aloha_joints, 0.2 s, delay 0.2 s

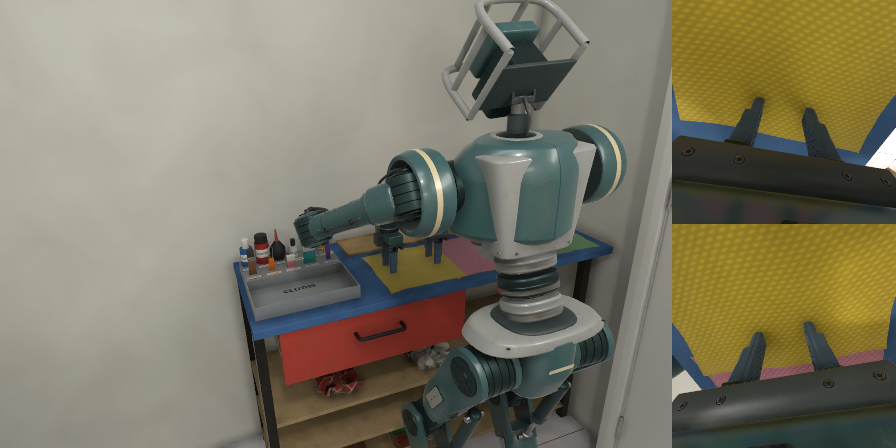R joints 55 20 -74 95 57 -95 -20, 420 -42 20, 0 0 -100, 100 -1 0, 46. L joints 60 32 -80 101 64 -89 -25, 421 110 21, -1 0 -100, -100 2 1, 46. Torso joints 386. Base. Camera -745 644 685, 88 -28 -37, -33 -94 -6
[1.043, 0.562, -1.393, 1.756, 1.123, -1.545, -0.429, 0.42, 0.957, 0.344, -1.294, 1.657, 1.002, -1.655, -0.353, 0.42, 0.386, 0.000, 0.000, 0.000]

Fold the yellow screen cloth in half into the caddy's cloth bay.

[1.035, 0.558, -1.397, 1.744, 1.114, -1.534, -0.434, 0.42, 0.949, 0.344, -1.300, 1.648, 0.993, -1.643, -0.358, 0.42, 0.386, 0.000, 0.000, 0.000]
